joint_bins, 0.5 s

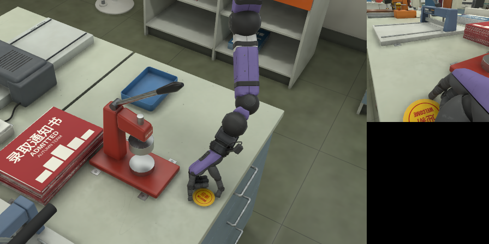R joints 55 -3 58 34 -14 74, 111 -407 11, 39 -42 -82, -75 -66 -1, 43, tips 17 5 120, 15 90 121, 6 36 86, -8 31 78, -18 32 70. Torso joints 491. Base. Camera 432 -1160 1083, -34 64 -69, 86 51 4

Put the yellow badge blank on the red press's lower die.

128 131 120 127 132 131 85 128 133 126 128 124 127 128 128 127 128 128 126 128 128 127 128 128 128 128
